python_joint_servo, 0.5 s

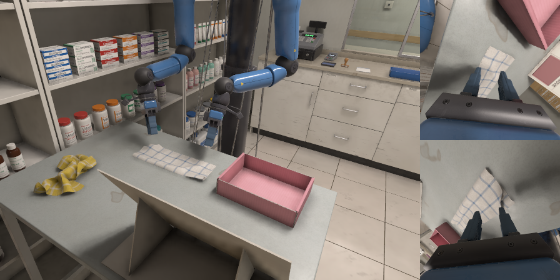R joints -3 -11 101 20 -75 -145, 424 -125 902, 25 35 -90, -52 -74 -43, 40. L joints -30 -22 109 -18 -63 -35, 375 117 903, 50 3 -87, 81 34 48, 40. Torso joints 836. Base. Camera 1174 551 1439, -76 -41 -50, -50 87 4
right.servo_j([-0.048, -0.186, 1.768, 0.352, -1.306, -2.524])
right.gripper.move(0.040)
left.servo_j([-0.522, -0.387, 1.907, -0.317, -1.097, -0.605])
left.gripper.move(0.040)
torso.move(0.836)
base.move(0.000, 0.000, 0.000)

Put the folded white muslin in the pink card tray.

right.servo_j([-0.183, -0.017, 1.626, 0.245, -1.452, -2.511])
left.servo_j([-0.553, -0.289, 1.849, -0.262, -1.212, -0.293])
